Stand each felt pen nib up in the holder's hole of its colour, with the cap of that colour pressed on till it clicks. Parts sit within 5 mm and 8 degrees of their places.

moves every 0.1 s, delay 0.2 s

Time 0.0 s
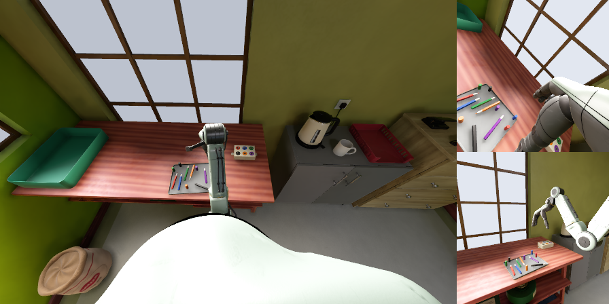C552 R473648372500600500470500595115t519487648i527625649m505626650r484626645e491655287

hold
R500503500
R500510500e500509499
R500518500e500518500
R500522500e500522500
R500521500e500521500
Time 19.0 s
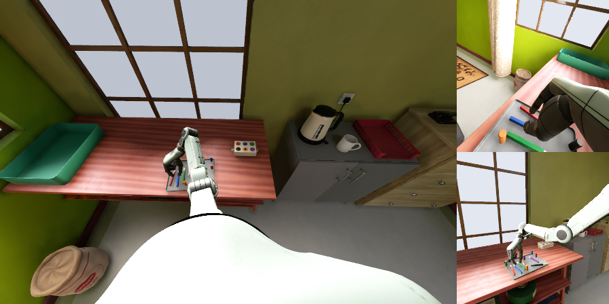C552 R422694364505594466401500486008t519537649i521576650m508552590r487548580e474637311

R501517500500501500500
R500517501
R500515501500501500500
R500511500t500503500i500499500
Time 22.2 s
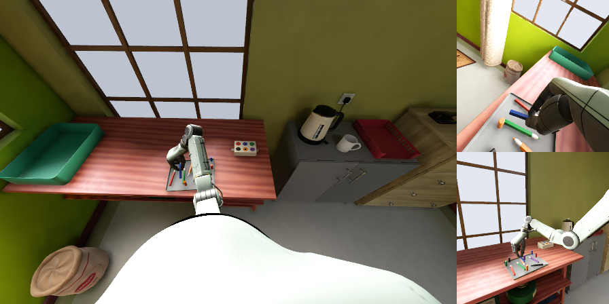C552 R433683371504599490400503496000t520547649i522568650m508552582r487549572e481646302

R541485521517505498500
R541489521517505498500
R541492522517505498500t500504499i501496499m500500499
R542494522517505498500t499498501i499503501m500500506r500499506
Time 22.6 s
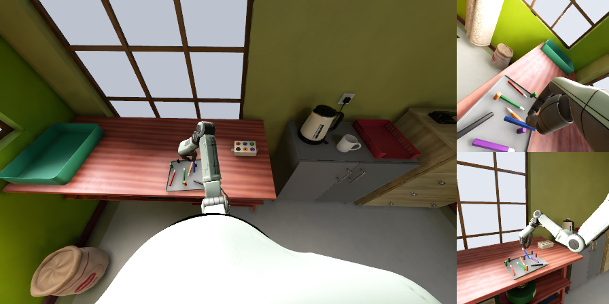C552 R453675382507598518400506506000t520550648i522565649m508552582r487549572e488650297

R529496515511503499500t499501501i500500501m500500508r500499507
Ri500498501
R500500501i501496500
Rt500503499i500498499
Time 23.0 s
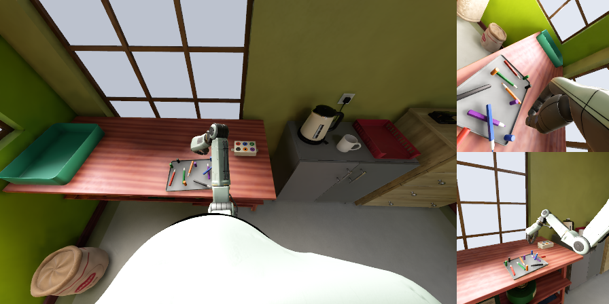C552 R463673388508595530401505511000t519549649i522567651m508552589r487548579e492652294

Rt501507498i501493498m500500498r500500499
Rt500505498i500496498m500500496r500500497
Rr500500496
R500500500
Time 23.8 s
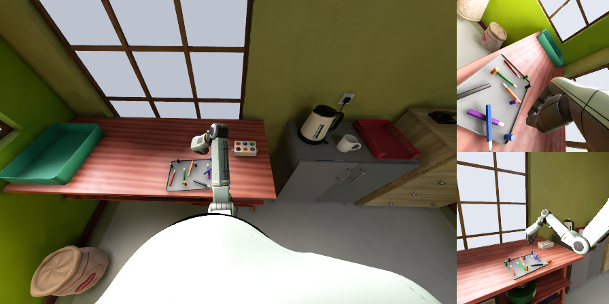C552 R463674388509595530401506511000t519547649i522567650m508552587r486548577e492652294

Ri499506500
hold
hold
hold
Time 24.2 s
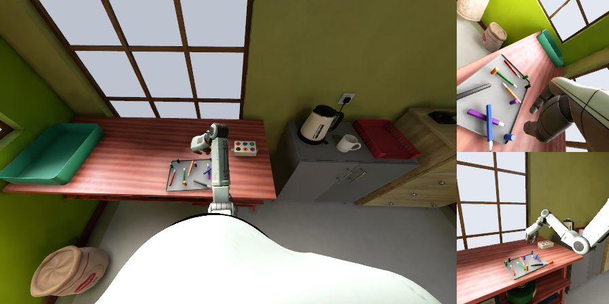C552 R463674388509595530401506511011t519535649i521577650m508552590r487548579e492652294

hold
hold
hold
hold
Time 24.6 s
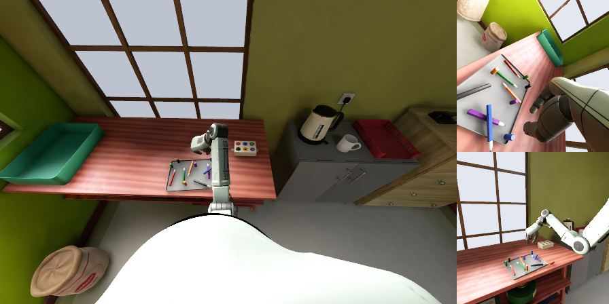C552 R463674388509595530401506511011t519535649i521577650m508552590r487548579e492652294

R502498500497503500500t500501500
R504497499494506501500i500499500
R507501499491510501500
R510506499489512501500
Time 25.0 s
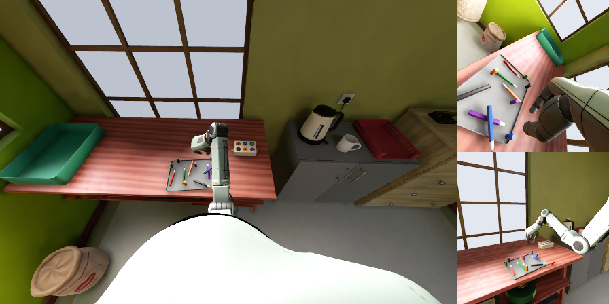C552 R464673387510596526401506515010t519536649i521577650m508552590r487548579e492651295

R510509499488513502500
R510511498487514502500
R509512499487513501500
R508512500488513501500
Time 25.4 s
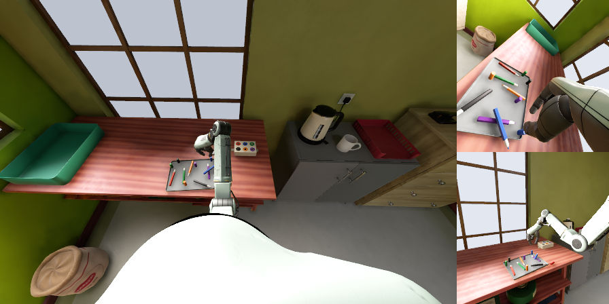C552 R468677386510599506406508533009t519536649i521576650m508552590r487548579e494649298

R507512500488513502500
R507513499488513502500
R507514500488513501500
R506514500488513501500
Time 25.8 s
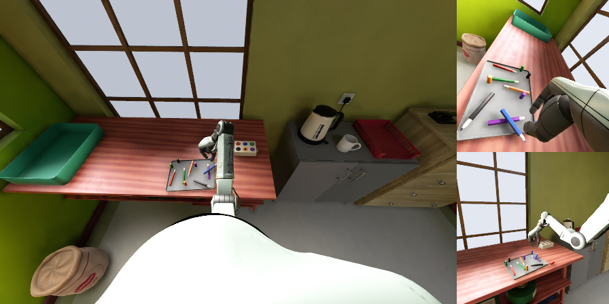C552 R471683385507599484414514549009t519536649i521576650m508552590r487548579e495647301

R505514500488513501500
R505514501488513501500
R504512501490511501500
R502510501493509501500
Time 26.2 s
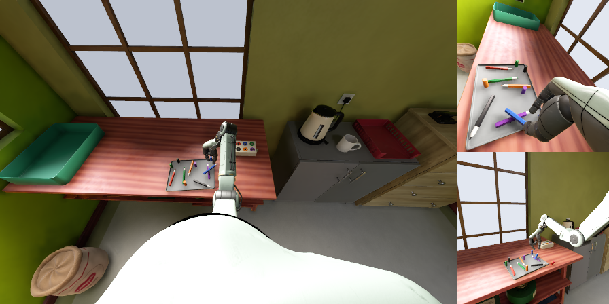C552 R474689384500594465425523562009t519536649i521576650m508552590r487548579e497645304

R501507500496506501500
R500503500498503500500
R500501500499501500500
hold
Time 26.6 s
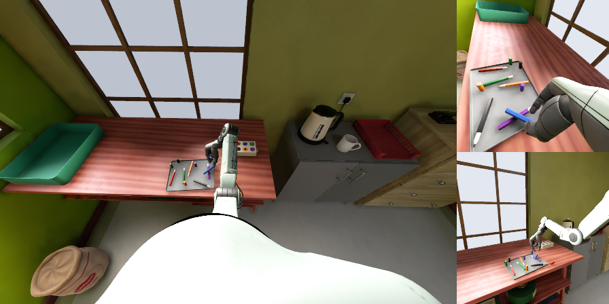C552 R474692384495590458431527567009t519536649i521576650m508552590r487548579e498644306

hold
R500500500
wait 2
R499507499504500500500
R499514498507500501500
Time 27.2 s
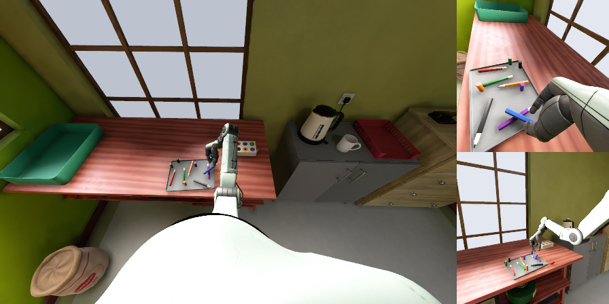C552 R474692384494590457431527567009t519536649i521576650m508552590r487548579e498644306

R499516497507499501500
R500515498506499501500
R500514499
R500512500t500501500i500499500
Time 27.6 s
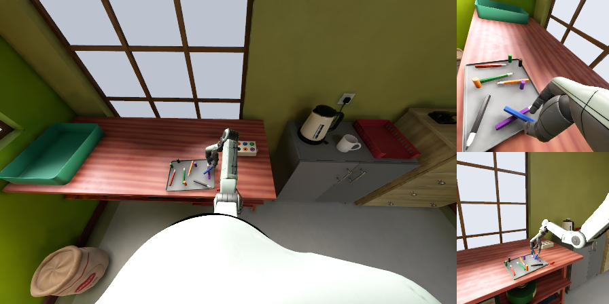C552 R474699384494594466430520569009t519536649i521576650m508552590r487548579e498648300

R500508500t500505500i500496500
R500505499
R500502499t500504500i500496500
Rt500504500i500496500
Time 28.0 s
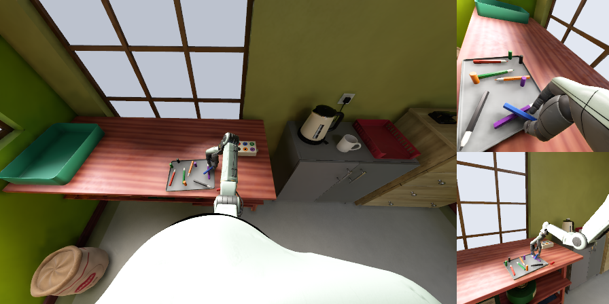C552 R474703383494594467430519569004t519539649i521573650m508552590r487548579e498649299

Rt500504500i501496500
Rt500504500i501495500
Rt500502499i500498499m500500499
Rt501506498i501494498m500500497r500500498
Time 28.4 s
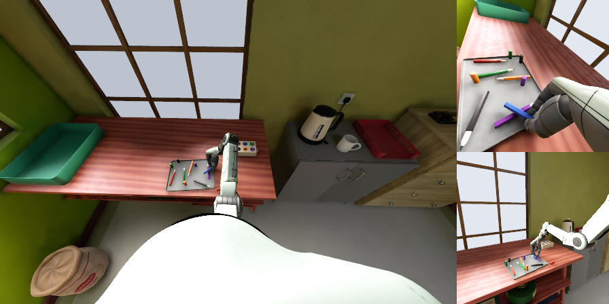C552 R474703383494594467430519569000t520542649i522570651m508552590r487548579e498649299

Rt501511496i501490496m500499496r500500496
Rm500500496
R500499500501500499500t501511497i502489497m500500496r500500496
R500492501503500497500m500500496r500500497
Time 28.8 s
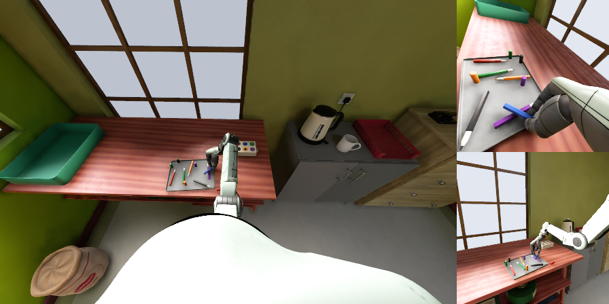C552 R474703383494594467430519569000t520544648i522569650m508552586r487548576e498649299

R502483502505501495500m500500496r500500497
R506477506508501491500m500500496r500501497
R509475510511500487500
R512477512512500486500t501507498i501494498m500500496r500501497
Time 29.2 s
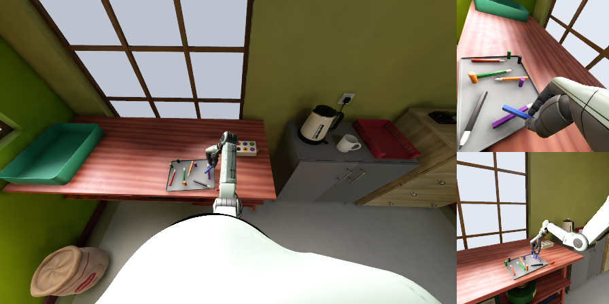C552 R476695386504597477433520572000t520549647i523563649m508552581r487549572e496650296

R514480514512501486500r500501497
R512485512510501488500t499498502i499502502m500500510r500499509
R506493506t499500502i499500502m500500512
Rt500501501i500498501
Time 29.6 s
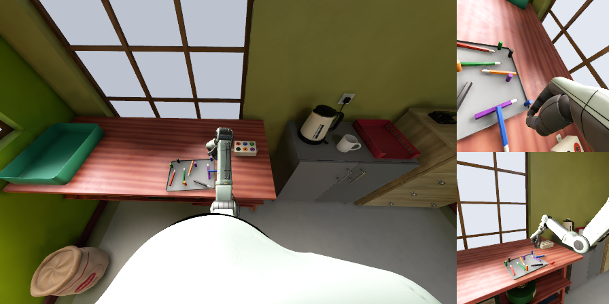C552 R482687391521597492437520575000t520549648i523564649m508552580r487549571e494651294

Rt501503499i501496499
R500500500t501504498i501495498m500501500
Rt500499499i499501499
Rt500491500i498512501
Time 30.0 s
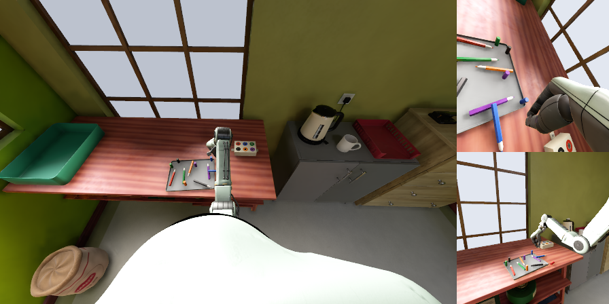C552 R482687392522597492437520575000t519548649i523564651m508553590r487548579e494651294

Rt500487501i498516501
Ri499511500m500499501
Rt500494500
hold
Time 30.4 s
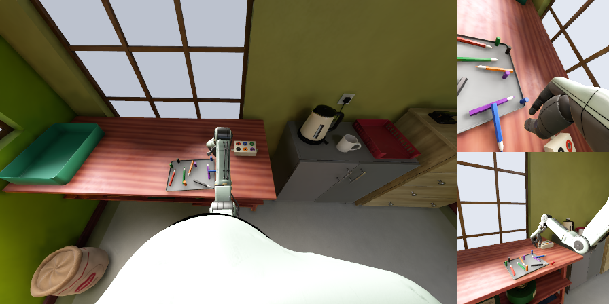C552 R482687392522597492437520575009t519537649i521577651m508553589r487548579e494651294

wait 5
Rt500499500i500502500
Rt500492502i499510502
Rt499477503i498525502
Rt500464501i499538499
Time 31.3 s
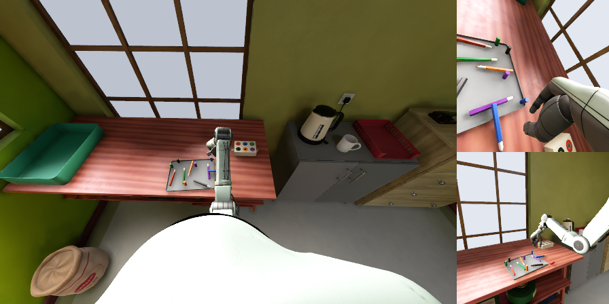C552 R482687392522597492437520575014t519533649i521580651m508552590r487548579e494651294

Rt501463497i500532497
Rt501473496i501523496
Ri500511498
hold
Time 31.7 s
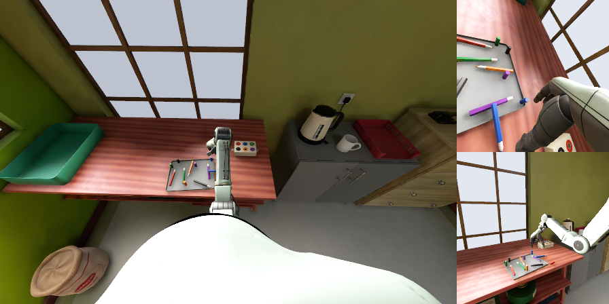C552 R482687392522597492437520575079t520489648i520623649m508552590r487548579e494651294

hold
R500500499500501501500t500506501i500498500
Rt500510501i500496501
R501501498500502502500t500512501i500494501
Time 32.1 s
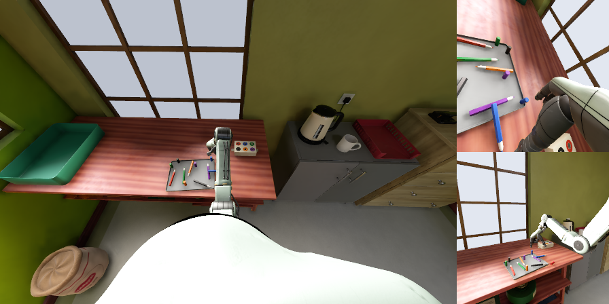C552 R482687391521597492438520576080t520488648i520623649m508552590r487548579e494651294

R502502497500504503500t500511500i500494500
R502503496500505504500t500511500i500494499
R502503495500506505500t499511500
R503503494500507506500t500510497
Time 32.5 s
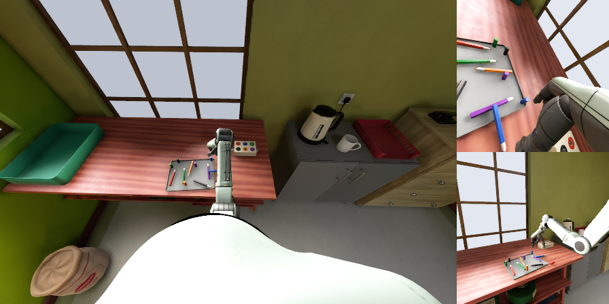C552 R482688390517598491441517579059t520503649i520610652m508552590r487548579e495652292

R503503493500507506500t500510490i499498499
R502504492500508507500t502510483i500494499
R503504493500509507500t502508483i500490495
R503505492499509508500t502507490i500489490
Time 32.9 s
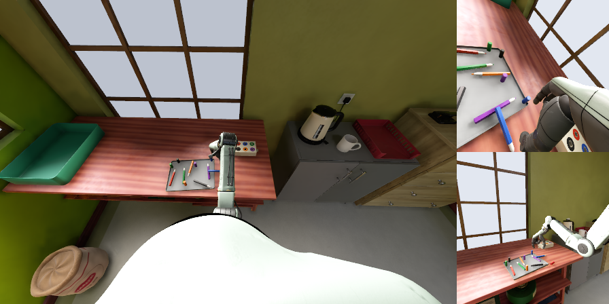C552 R483690387506599490449512585042t520518639i519606650m508552590r487548579e496655287

R503505492499509508500t501508496i501490486
R504505492500509508500t500509499i502491485
R504505492500509508500t500505499i502492490
R503506492500509508500t500505500i502491496
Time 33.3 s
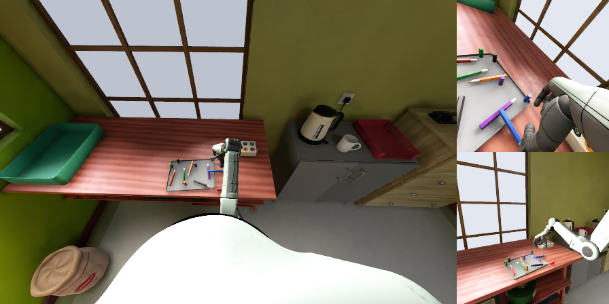C552 R484692383491599490462506592023t522529629i522589633m508552590r487548579e498657281

R503505492500510508500
R503506492500509507500i501495500
R503506493500508507500t500500499i500496500
R502505494500508507500t500500499
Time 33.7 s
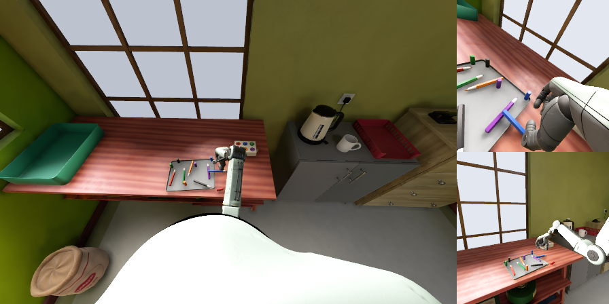C552 R485695380478597492475502597015t522533629i523582631m508552590r487548579e499660274

R502505494500508507500t500497500i500499500m500500499
R502505495500507506500t500501500i500496499m500500498r500500499
R502505496500506505500i500499500m500501500r500500501
R501505497500505504500i500498499m500501500r500500499
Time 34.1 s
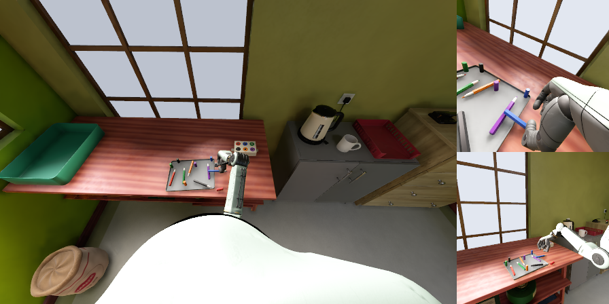C552 R485696378467594495486500599014t522532629i523578630m508552589r487549579e499662269

R501504498499504503500i500501500m500500501r500500501
R501504499500503502500i500501500
R500504499500502502500
R500503500
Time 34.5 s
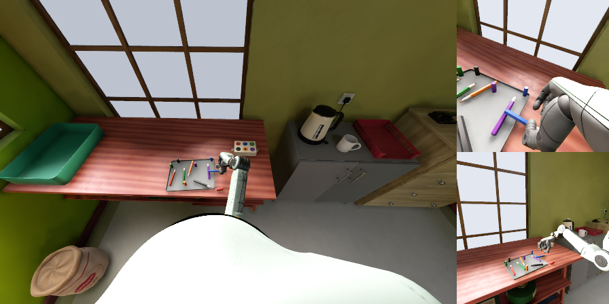C552 R486698377463593497491500600013t522534628i523578630m508552590r487548580e498662266

hold
R500501500
hold
hold
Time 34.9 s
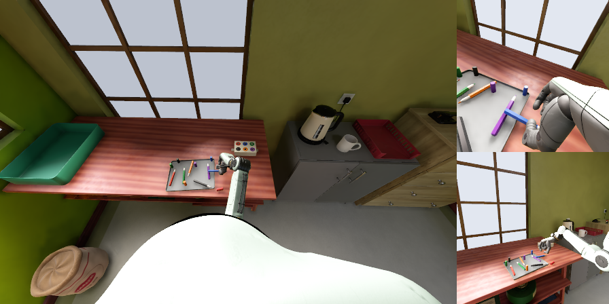C552 R486699377462593497492500600013t522534628i523579630m508552590r487548580e498662265

hold
R500507500
R499514500
R499517500
R500516500
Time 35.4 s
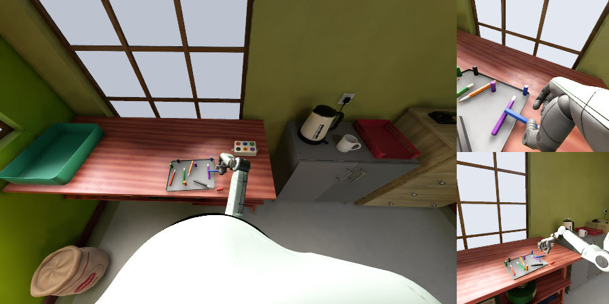C552 R485701377462593497492500600013t522534628i523579630m508552590r487548580e498662265

R500514499
R500511500t500501500i500499500
R500508500t500505500i500495500
R500505500
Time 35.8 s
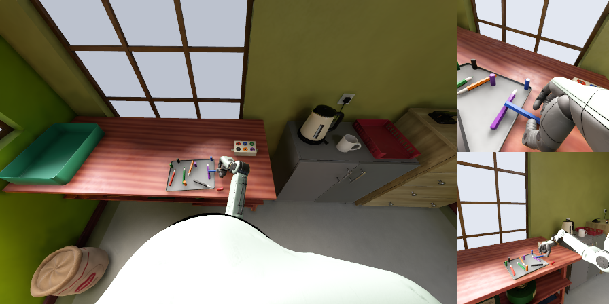C552 R485708377462593497492500600013t522534628i523579630m508552590r487548580e498662264

Ri501495500
Ri501495500
Rt500501500i501495500
R500500500500500499500t500501500i500495500
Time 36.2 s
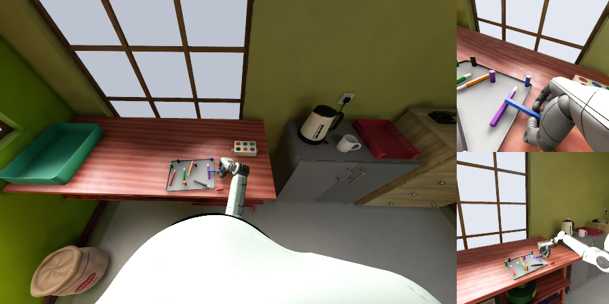C552 R485710377462593497492500600005t522538628i524573630m508552590r487548580e498663264

Rt500502500i500495500
Rt500499500i499500500
Rt500501499i500499499m500500499r500500499
Rt501503498i501497498m500499496r500500496
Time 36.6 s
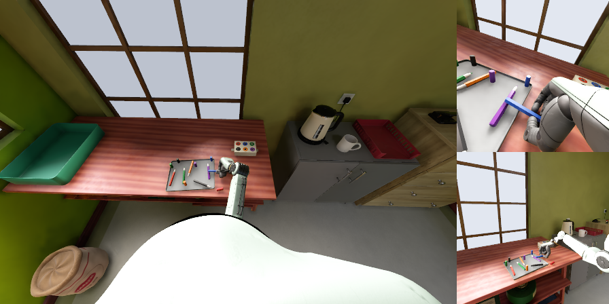C552 R485710377463593497492500600002t522539629i524569631m508552590r487548580e498663264

hold
Rt500504499m500500496r500500496
Ri500497499m500500496r500500497
R500497500m500500496r500500497
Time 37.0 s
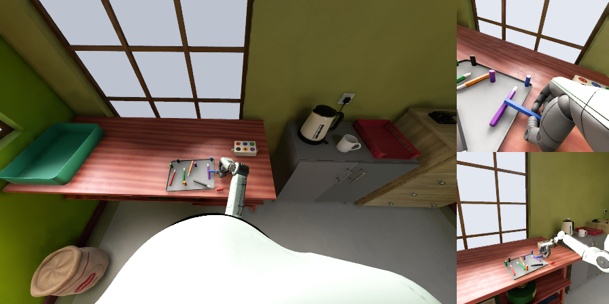C552 R485710377463593497492500600001t523540628i525568630m508551586r487549576e498663264

R500494500i500496499m500500496r500500497
R500491500t501504499m500500496r500501497
R500489500m500501497r500501497
R500489500
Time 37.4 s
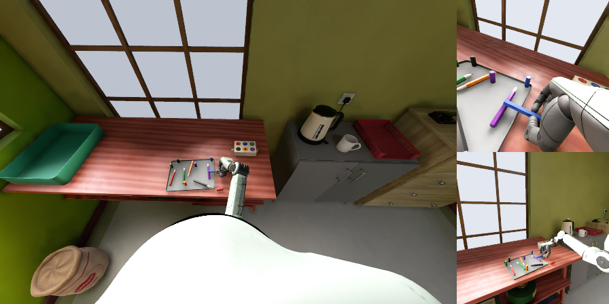C552 R485708377463593497492500600000t522540628i524568631m508552580r487549572e498662264

R500491500i501496498m500501499r500501498
R500494501
hold
hold
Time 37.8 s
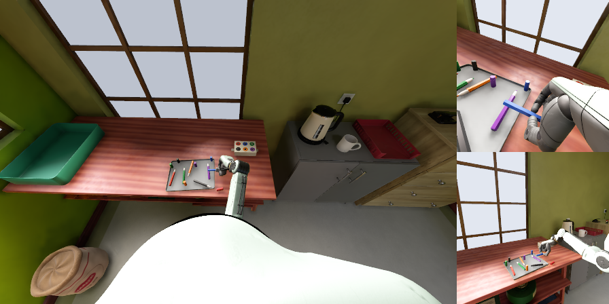C552 R485704377463593497492500600001t522540628i525568631m508553578r487550570e498662265

hold
R500495500
R501491501500500499500
R502488503501500495500
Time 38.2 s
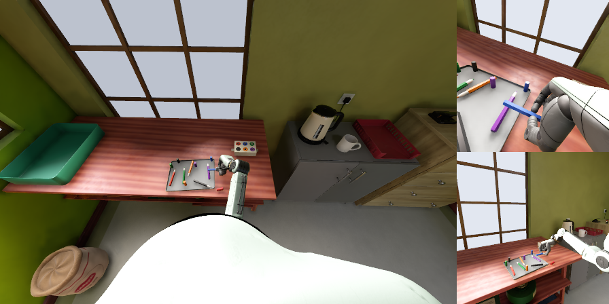C552 R485703377463593497492500600001t522540628i525568631m508553578r487550569e498662265

R503486505502499492500
R505483508502499489500
R508482511502499486500
R509483513503498485500
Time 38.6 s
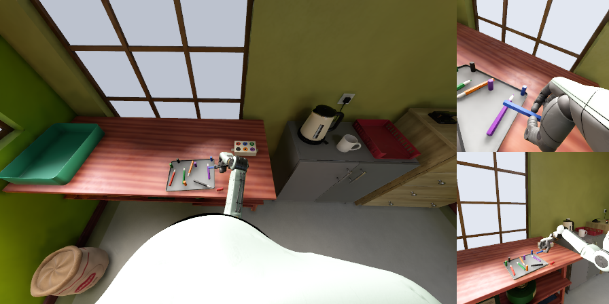C552 R487697379474597499491499600001t522540628i525568631m508553578r487550569e498662267

R510485514503498485500
R511486515503498486500
R511487516503498486500
R511489515502499485500
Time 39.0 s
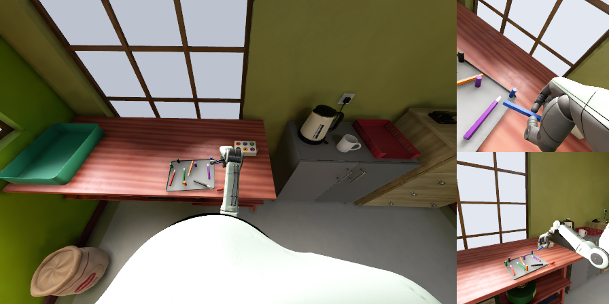C552 R493690386496600503488496599001t522540628i525568631m508553578r487550569e497660273

R511489515503499485500
R512490516503498485500
R512490516503498485500
R512491516503498485500
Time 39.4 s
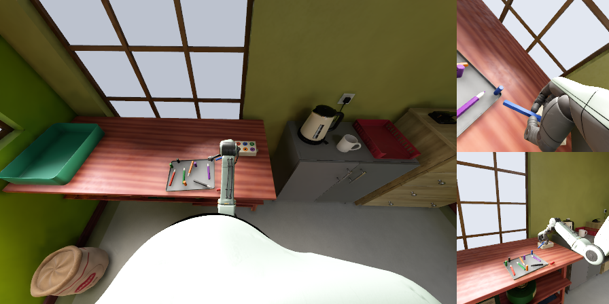C552 R500684394521597508484496599001t522540628i525568631m508553578r487550569e496659279

R512492516503498486500
R513492517503499486500
R513493517503499485500
R513493517503498485500
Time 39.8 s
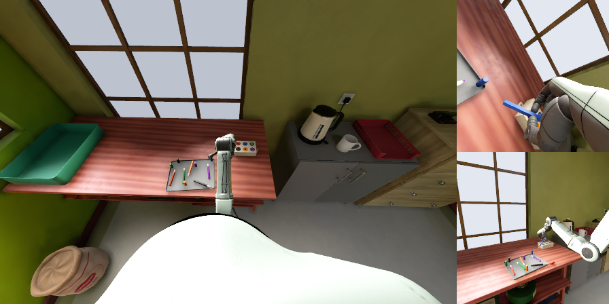C552 R507681401542590512481496598001t522540628i525568631m508553578r487550569e494657284

R513495516503498485500
R513495516504498485500
R513495517504498486500
R514496517503499486500
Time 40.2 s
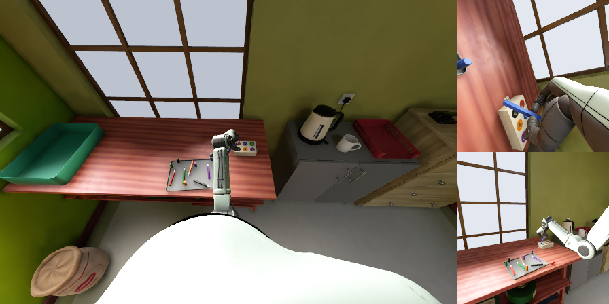C552 R513678408559579517478496597001t522540628i525568631m508553578r487550569e493655287

R514497517503499485500
R514498517503498485500
R514499517503498486500
R515500517504498486500
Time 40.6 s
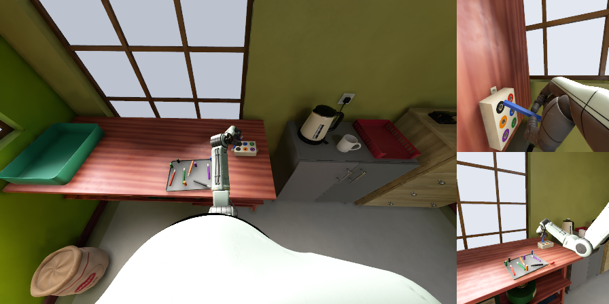C552 R521676417576562521475498597001t522540628i525568631m508553578r487550569e492653291

R515501518504498485500
R515503517503498485500
R514505516503498486500
R511508513503499488500
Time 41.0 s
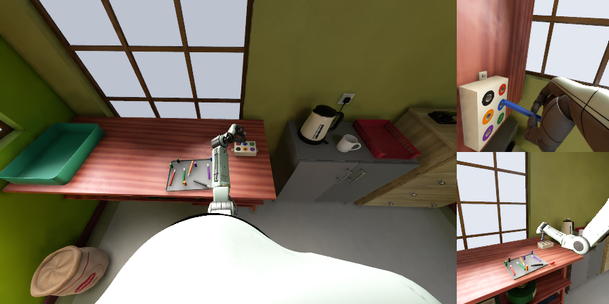C552 R528675425587542526472499596001t522540628i525568631m508553578r487550569e492651295

R508510509502499491500
R504508505501499494500
R502506501501499497500
hold
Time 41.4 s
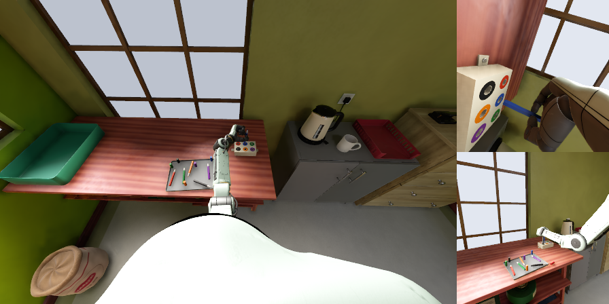C552 R531678429591530528471501596001t522540628i525568631m508553578r487550569e492649299

R500502499500500499500
hold
hold
hold
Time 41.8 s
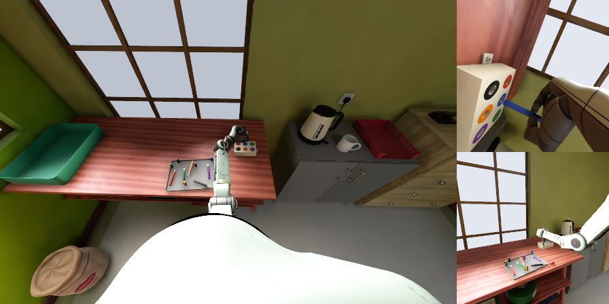C552 R531679429591529528470501596001t522540628i525568631m508553578r487550569e492649298

R500501500503500498500
R500502500506500495500
R499503499506500495500
R498502500505500496500
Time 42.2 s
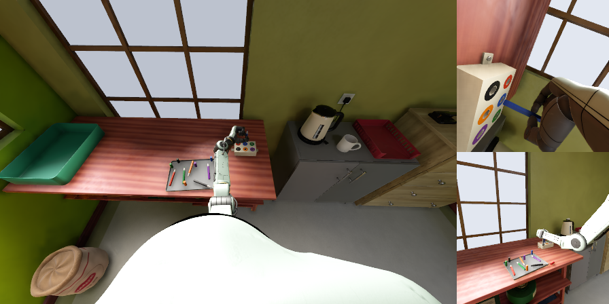C552 R531680429593523529471497595001t522540628i525568631m508553578r487550569e492649298

R499503500
R500503500501500499500
R500505500
R500505500
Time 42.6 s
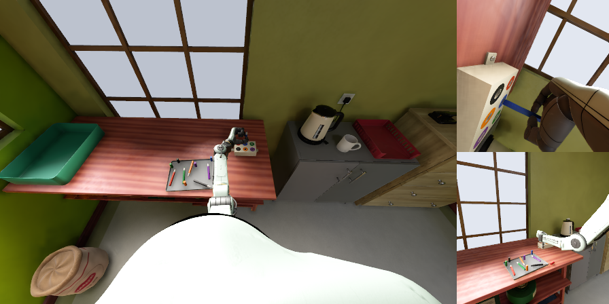C552 R531681429593520530470494595001t522540628i525568631m508553578r487550569e492649298

R500503500
hold
hold
hold
